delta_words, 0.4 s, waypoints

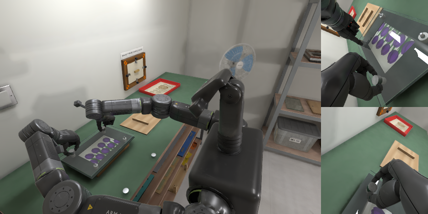R -307 574 765, -22 97 8, 32 0 95, 13, tips 14 27 124, 16 66 126, 7 44 63, -10 42 56, -22 41 51. L -399 575 586, -20 97 14, -56 1 -83, 12, tips 16 -29 124, 15 -66 126, 6 -45 63, -10 -43 56, -22 -42 51. Base. Camera 652, 1 50 87, 100 -1 0

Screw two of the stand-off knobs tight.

R right 0 ccw 26 tipright 3 open 4t500497500i500503499m500500500r500500500l500500500 L away 1 tipnear 1 ccw 26 tipright 1 open 8t500506500i500494499m500502507r500501504l501502505
